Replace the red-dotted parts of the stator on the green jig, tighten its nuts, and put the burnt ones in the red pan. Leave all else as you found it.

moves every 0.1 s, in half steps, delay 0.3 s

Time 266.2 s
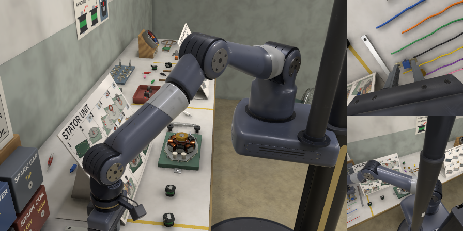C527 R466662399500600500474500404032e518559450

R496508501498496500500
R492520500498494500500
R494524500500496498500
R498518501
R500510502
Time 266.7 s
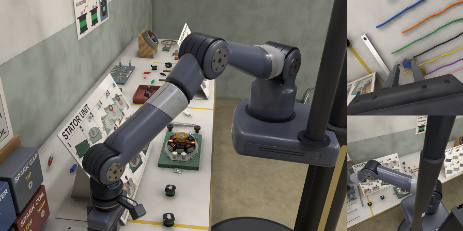C527 R465663399500600500475500403032e517561450

R502502500500500502500
hold
R501498502500500500484
hold
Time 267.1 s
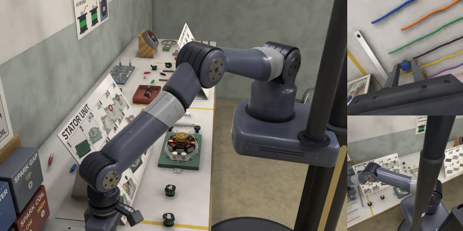C527 R464667398500600500477500403032e517564449

hold
R502498500
hold
hold
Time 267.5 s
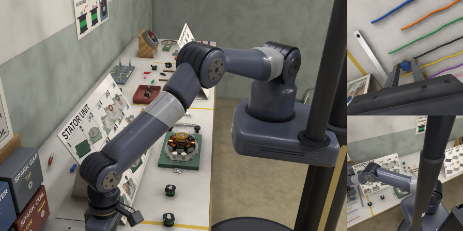C527 R464667399501600500477500403032e517564449

hold
hold
hold
hold
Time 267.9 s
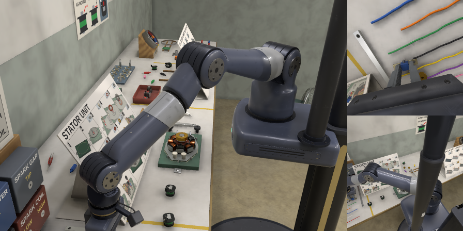C527 R464667398500600500477500403019e517564449

R501466502500504500500
R503432505500510500500
R505408512500516502500
R509402521500522500500
R514396534500526500500
